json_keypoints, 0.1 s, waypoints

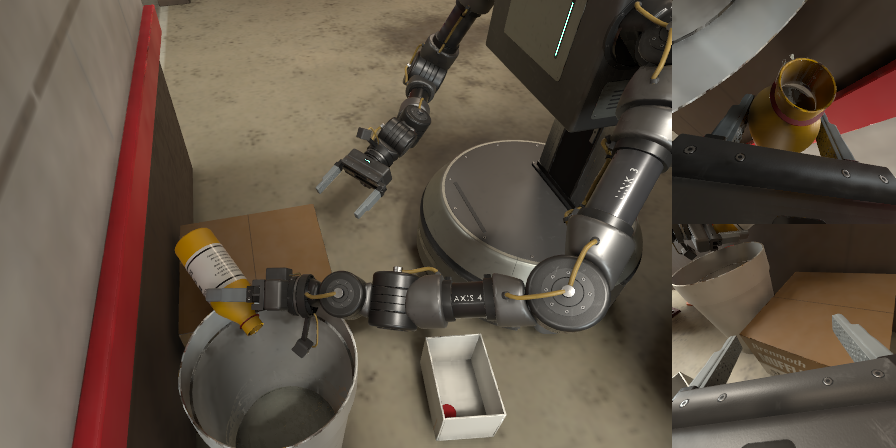R 515 7 357, 79 53 -31, 56 -83 0, 110. L 770 276 438, 91 -36 -20, 36 46 81, 70. Camera 675 772 1093, -13 -68 -72, -98 21 -2
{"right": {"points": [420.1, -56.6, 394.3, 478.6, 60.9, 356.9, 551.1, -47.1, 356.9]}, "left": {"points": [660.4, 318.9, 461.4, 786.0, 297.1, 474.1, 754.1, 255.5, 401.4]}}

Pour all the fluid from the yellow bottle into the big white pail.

{"right": {"points": [420.3, -57.4, 393.4, 477.9, 60.8, 356.9, 551.4, -46.5, 357.0]}, "left": {"points": [660.6, 310.0, 476.2, 782.9, 277.6, 473.7, 750.5, 260.5, 402.3]}}
